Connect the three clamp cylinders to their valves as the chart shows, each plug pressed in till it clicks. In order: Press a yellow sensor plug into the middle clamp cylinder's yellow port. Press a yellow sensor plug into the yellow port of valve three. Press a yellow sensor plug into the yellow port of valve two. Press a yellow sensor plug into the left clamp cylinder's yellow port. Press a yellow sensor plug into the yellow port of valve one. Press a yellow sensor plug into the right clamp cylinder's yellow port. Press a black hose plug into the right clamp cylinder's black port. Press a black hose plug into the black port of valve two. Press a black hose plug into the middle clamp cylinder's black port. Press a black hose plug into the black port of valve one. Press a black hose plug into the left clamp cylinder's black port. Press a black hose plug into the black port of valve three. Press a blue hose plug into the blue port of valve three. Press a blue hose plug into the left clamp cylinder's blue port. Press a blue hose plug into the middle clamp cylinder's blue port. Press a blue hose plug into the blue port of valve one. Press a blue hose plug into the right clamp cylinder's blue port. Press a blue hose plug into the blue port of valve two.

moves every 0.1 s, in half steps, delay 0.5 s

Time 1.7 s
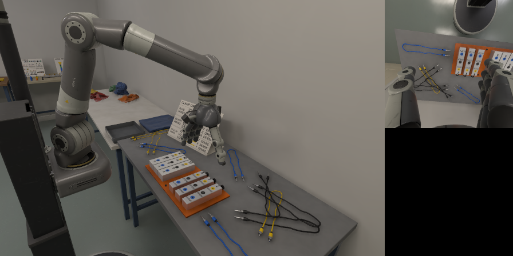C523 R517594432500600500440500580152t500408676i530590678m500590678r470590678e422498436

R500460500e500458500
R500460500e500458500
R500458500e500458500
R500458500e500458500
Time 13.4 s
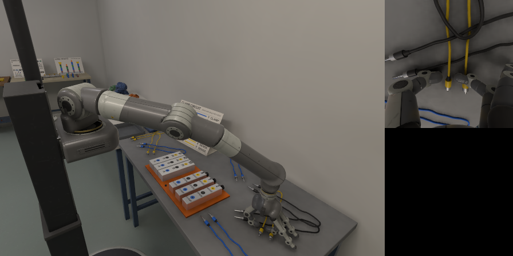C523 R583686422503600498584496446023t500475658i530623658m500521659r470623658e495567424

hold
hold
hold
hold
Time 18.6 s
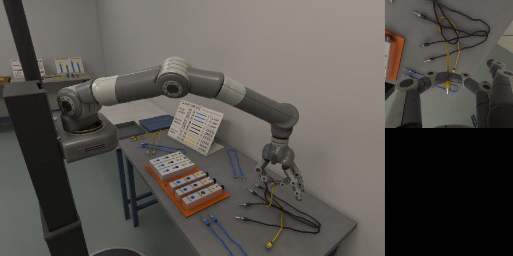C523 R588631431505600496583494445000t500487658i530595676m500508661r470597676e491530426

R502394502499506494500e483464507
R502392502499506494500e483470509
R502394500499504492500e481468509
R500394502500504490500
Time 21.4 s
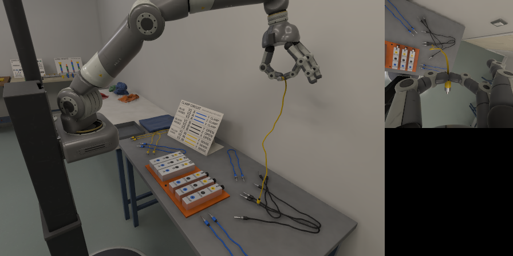C523 R583533443526596491571475434000t500487658i530595676m500508661r470597676e469491440

hold
hold
hold
hold
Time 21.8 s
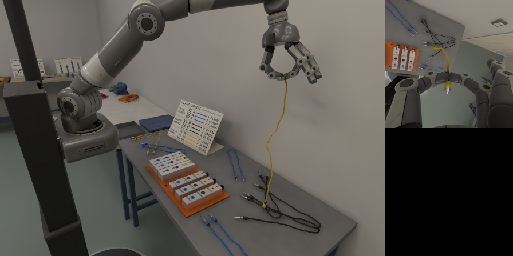C523 R583533443526596491571475434000t500487658i530595676m500508661r470597676e469491440

hold
hold
hold
hold
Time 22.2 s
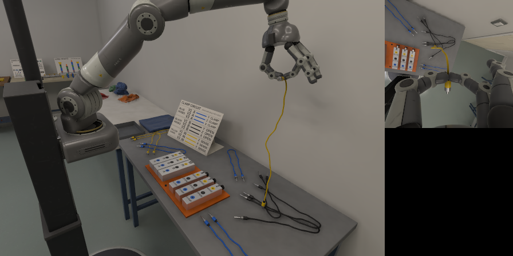C523 R583533443526596491571475434000t500487658i530595676m500508661r470597676e469491440

hold
hold
hold
hold
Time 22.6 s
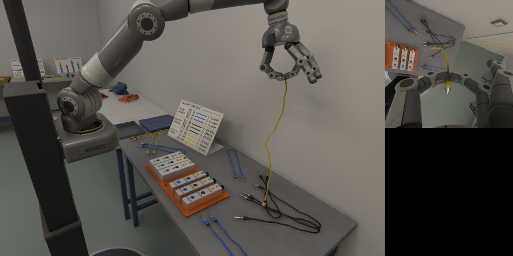C523 R583533443526596491571475434000t500487658i530595676m500508661r470597676e469491440

R488490486504500501500e493496483
R475480470507498503500e485490472
R461474446507498507500e481486469
R448474431508500511500
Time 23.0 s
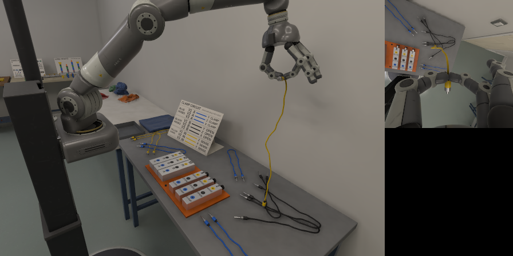C523 R583533443526596491571475434000t500487658i530595676m500508661r470597676e469491440

R441480420508502513500
R435490411506504515500
R432506406503506516500
R439528413501508518500
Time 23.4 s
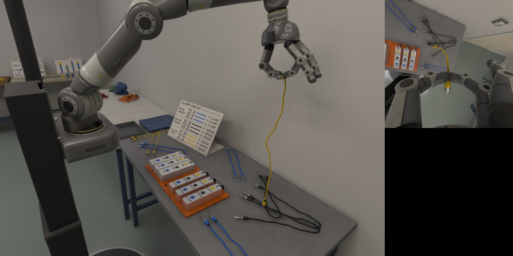C523 R580531440525597494572477434000t500487658i530595676m500508661r470597676e468490437

R461564449503506520500
R488598490505502519500e515518477
R510612523505498515500e526524486
R519608540502498510500e528526498
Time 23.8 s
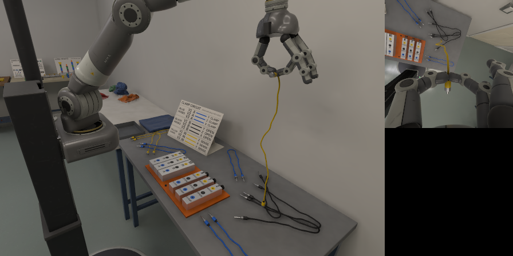C523 R568527423517599499572487432000t500487658i530595676m500508661r470597676e461486430

R522604547e527522502
R524602549498502500500e523520504
R525602545497506496500e519514505
R525606545497506492500e515512504
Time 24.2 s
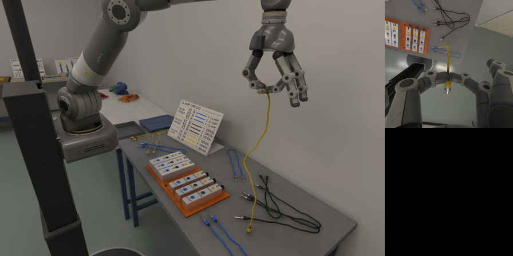C523 R558540412504600501571498429000t500487658i530595676m500508661r470597676e459486424

R519608540496508488500e509508503
R510610535496510486500e504504501
R502610526495512485500e500500498
R493610521497512482500e495496495
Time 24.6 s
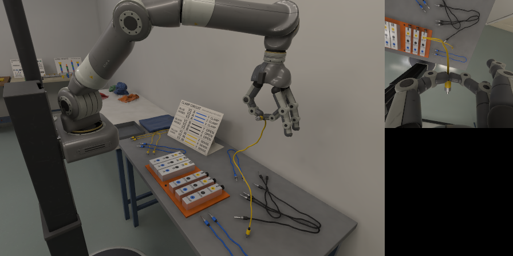C523 R563563421498600501571502430000t500487658i530595676m500508661r470597676e466491424

R481606521501512480500e489492492
R471596523506512477500
R466580528510510474500
R464564530512508474500
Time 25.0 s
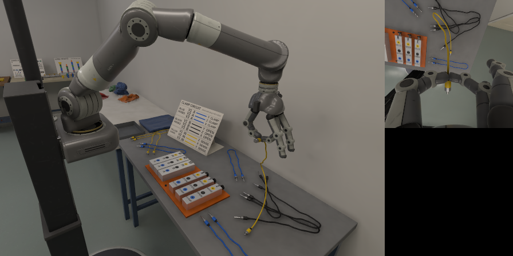C523 R567588429504600498567496425000t500487658i530595676m500508661r470597676e469494425

R463546536516506473500
R464536540518504473500
R466528540520502472500
R466526542522500472500
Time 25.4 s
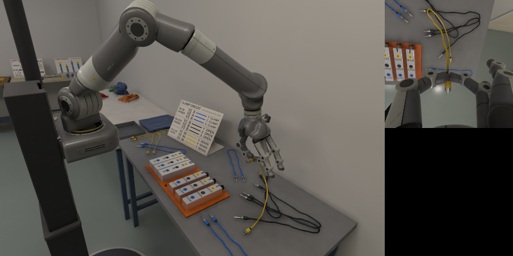C523 R564611435517598498558488420000t500487658i530595676m500508661r470597676e468494424

R466526542524498472500
R465526544526496474500
R464528542526496474500
R466528542526494472500e524532470
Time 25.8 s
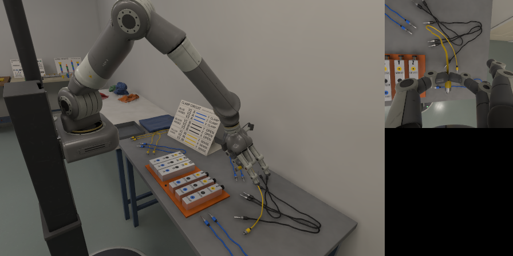C523 R557623443536593506552486416000t500487658i530595676m500508661r470597676e463489424

R465530544526492472500e532548458
R463530546528492471500e535568442
R461532547529492469500
R461532549529494467500
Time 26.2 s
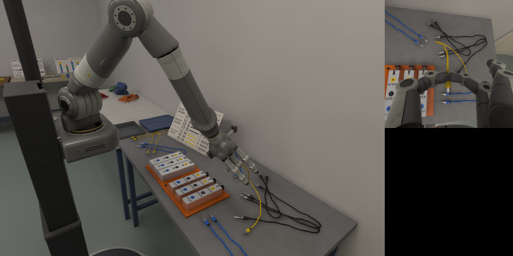C523 R550629453553582522551490414000t500487658i530595676m500508661r470597676e462489422

R465530548527494467500e541624431
R465530546525494470500e537630443
R467534546526496472500e533638452
R469536544524498474500e521648454
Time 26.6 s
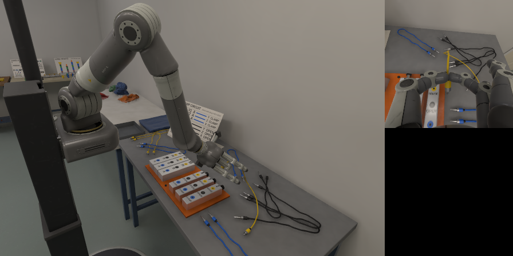C523 R543635464567564539554495416000t500487658i530595676m500508661r470597676e469499414

R472542539521500476500e512646464
R475548534517502479500
R482552527512502484500
R488552516508502489500
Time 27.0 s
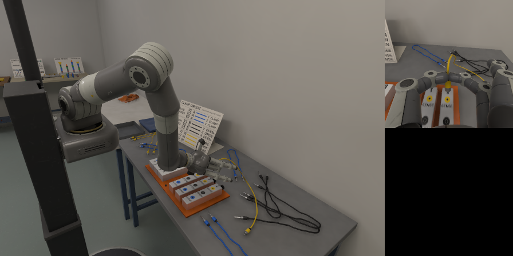C523 R535641475576538552557499418000t500487658i530595676m500508661r470597676e478524401

R493546507505502491500
R496536503
R500522500500502498500
hold
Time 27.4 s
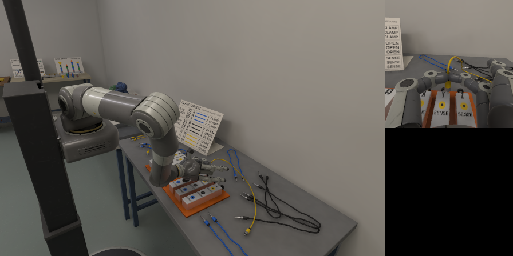C523 R529650484581516557557501418000t500487658i530595676m500508661r470597676e481555393

hold
R500500500
hold
hold
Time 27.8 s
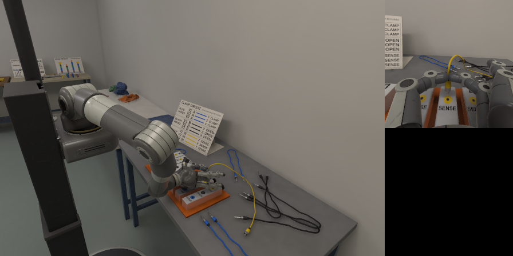C523 R528660486582508556556501417000t500487658i530595676m500508661r470597676e480572393

hold
R498500498
R498504498502500498500
R498510498
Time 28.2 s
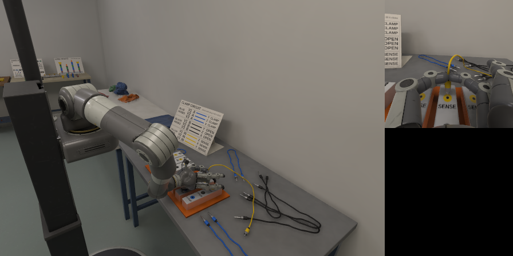C523 R528661486583508555556500417000t500487658i530595676m500508661r470597676e480573393

R498512498502500498500
R498510500
R498510500
R498510498
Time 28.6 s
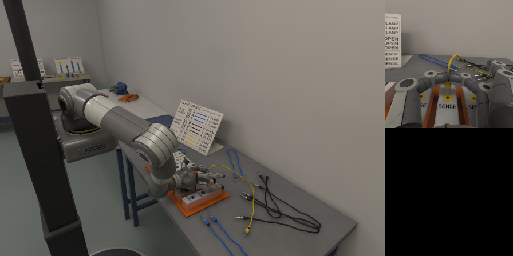C523 R528661486583508555556500417000t500487658i530595676m500508661r470597676e480573393

R495508497
R493506493498500502500
R491506491
R488508490499500504500
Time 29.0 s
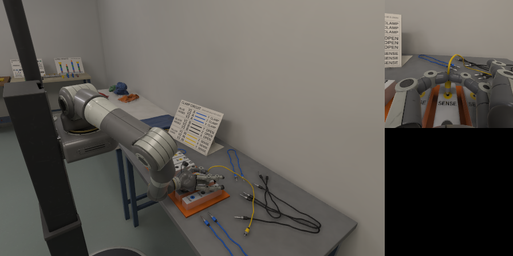C523 R527663486583506555556500417000t500487658i530595676m500508661r470597676e480577393

R488508490
R486508488497500505500t500517489m500473480r500499500
R486508488497500505500
R486508490497500505500
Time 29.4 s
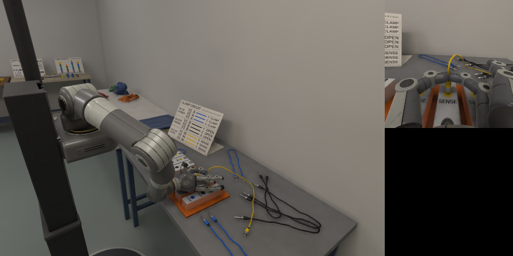C523 R527664485583506556556500417000t500487658i530595676m500508661r470597676e479577393

R489510492495500505500t500518488m500472479r500499500
R493510493493500505500
R495512495493500505500e508490509
R497514494492500503500e510490511
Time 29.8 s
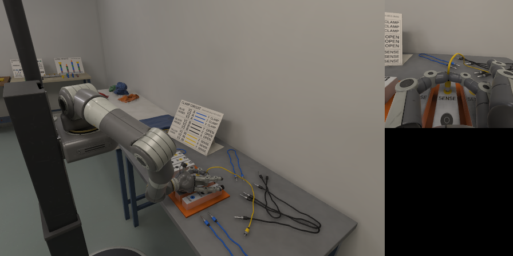C523 R525664484583507556556500417000t500487658i530595676m500508661r470596676e479576392

R497514494490500504500
R497512494490502504500
R495512495493502505500
R495514495493500505500
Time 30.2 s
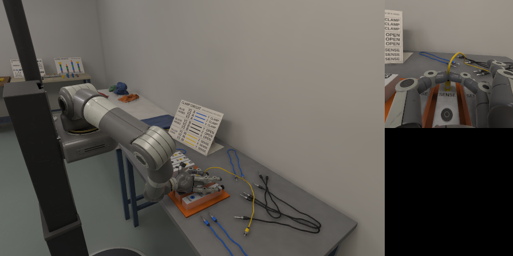C523 R524664483583509556556499417000t500486659i530595676m500508662r470595676e479575392

R495514495492500503500
R495516493492502503500
hold
hold
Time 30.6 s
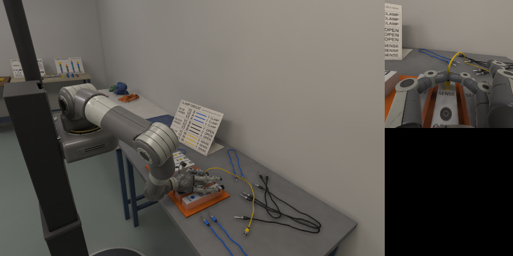C523 R524665483583512555556495417000t500486660i530595676m500508662r470595676e481573394

R495516493497500505500
hold
hold
hold
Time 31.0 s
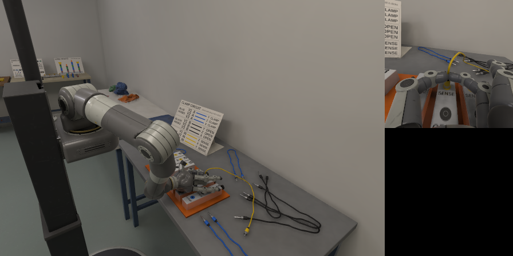C523 R524665484583514554556492417000t500486660i530595676m500508662r470595676e481572395

R497506496498500502500t500516488i500503499m500475481r500503499
R497498496500500502500t500506495i500514492m500490490r500514493
R489492492497498507500t500494498i500517491m500508497r500522488
R477486483494494515500t500489499i500526482m500515498r500521487
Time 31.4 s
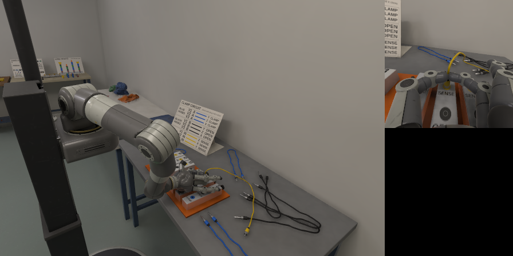C523 R524665484583515554556492417000t500486660i530595676m500508662r470595676e482571395

R470474478492492524500t500488500i500517488m500516499r500514489
R472462478490490528500t500492500i500511491m500511501
R479454483487490531500i500505496m500504500r500505496e489360510
R486450488483490531500r500504496e475354510
R498448490478490530500e464352518
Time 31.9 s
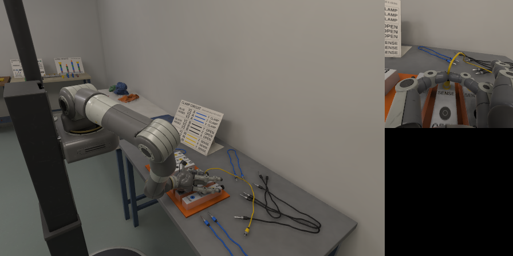C523 R523664482581519555557494418002t500484658i530609669m500510659r470612668e482565394

R511448492476490530500m500499500r500505496e456356529
R526450488472494529500t500501500r500504497e455360548
R539452479466498528500e454368564
R548456472464504526500r500505496e459380588
